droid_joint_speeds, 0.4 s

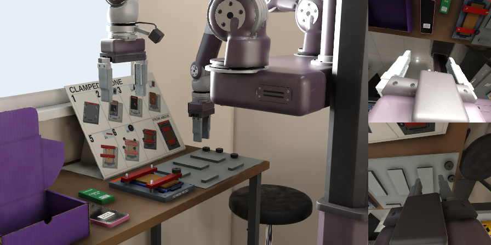R joints 11 72 6 77 1 25 -22, 509 -274 68, 0 1 -100, 17 -99 -1, 44. L joints 18 -2 35 121 0 27 -18, 311 269 303, 0 0 -100, 0 -100 0, 94. Torso joints 860. Base. Camera -544 1087 497, 62 -75 -22, -77 -64 0

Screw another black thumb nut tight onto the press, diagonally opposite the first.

[0.22, 0.35, -0.16, -0.51, 0.02, 0.34, -1.26, 0.53, 0.00, 0.00, 0.00, 0.00, 0.00, 0.00, 0.00, 0.00, 0.000, 0.000, 0.000, 0.000]
